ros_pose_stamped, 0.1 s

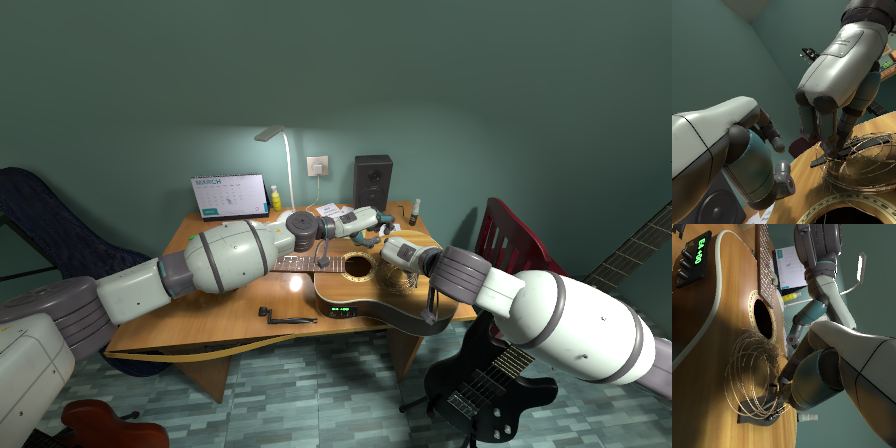R 669 -239 116, 55 -36 -76, 67 73 14, 0, tips 21 48 153, 25 66 155, 9 54 83. L 740 -201 140, 18 -68 -71, -19 68 -71, 5, tips 24 -40 133, 27 -76 135, 8 -54 93. Base. Head -6 40. Camera 226 -8 635, 76 -8 -64, -10 -99 0
right_pose: {position: {x: 0.6689, y: -0.2389, z: 0.1164}, orientation: {x: 0.365, y: 0.864, z: -0.061, w: 0.342}}
right_gripper: {position: 0.0000}
right_thumb: {thumb_x: 0.0210, thumb_y: 0.0482, thumb_z: 0.1531}
right_index: {index_x: 0.0248, index_y: 0.0663, index_z: 0.1554}
right_middle: {middle_x: 0.0085, middle_y: 0.0544, middle_z: 0.0831}
left_pose: {position: {x: 0.7401, y: -0.2011, z: 0.1401}, orientation: {x: -0.121, y: 0.916, z: -0.379, w: 0.048}}
left_gripper: {position: 0.0047}
left_thumb: {thumb_x: 0.0241, thumb_y: -0.0402, thumb_z: 0.1334}
left_index: {index_x: 0.0267, index_y: -0.0763, index_z: 0.1354}
left_middle: {middle_x: 0.0084, middle_y: -0.0542, middle_z: 0.0932}
base: {forward: 0.0000, left: 0.0000, turn_left: 0.000}
head: {pan: -0.100, tilt: 0.700}

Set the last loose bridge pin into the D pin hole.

right_pose: {position: {x: 0.6688, y: -0.2387, z: 0.1166}, orientation: {x: 0.365, y: 0.864, z: -0.061, w: 0.342}}
right_gripper: {position: 0.0006}
right_thumb: {thumb_x: 0.0219, thumb_y: 0.0535, thumb_z: 0.1516}
right_index: {index_x: 0.0257, index_y: 0.0606, index_z: 0.1537}
right_middle: {middle_x: 0.0085, middle_y: 0.0544, middle_z: 0.0829}
left_pose: {position: {x: 0.7400, y: -0.2013, z: 0.1402}, orientation: {x: -0.121, y: 0.916, z: -0.379, w: 0.048}}
left_gripper: {position: 0.0043}
left_thumb: {thumb_x: 0.0241, thumb_y: -0.0409, thumb_z: 0.1328}
left_index: {index_x: 0.0266, index_y: -0.0764, index_z: 0.1355}
left_middle: {middle_x: 0.0082, middle_y: -0.0541, middle_z: 0.0934}
base: {forward: -0.0001, left: -0.0002, turn_left: 0.000}
head: {pan: -0.101, tilt: 0.700}
